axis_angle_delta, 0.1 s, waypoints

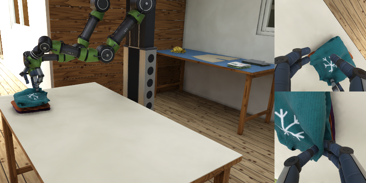R 595 -220 96, 0 36 -93, -24 -91 -35, 0, tips 0 -10 147, 12 7 147, -12 7 148. L 687 -35 202, 10 0 -99, 60 -80 6, 44, tips 0 31 145, 12 -30 147, -12 -30 146. Base. Camera 1214 1415 609, -65 -70 -30, -74 67 3

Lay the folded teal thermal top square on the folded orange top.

right position: -0.1 -0.2 -0.2; rotation: 0.55 -0.05 0.83 1.2; thumb: 0.0 2.8 -1.6; index: 0.0 -2.1 -1.1; middle: 0.0 -2.3 -1.2
left position: 0.0 0.0 0.0; rotation: -0.10 0.29 -0.95 0.8; gripper: 4.4; thumb: 0.0 0.0 0.0; index: 0.0 -0.1 0.0; middle: 0.0 -0.1 0.0
base: 0.0 0.0 0.0
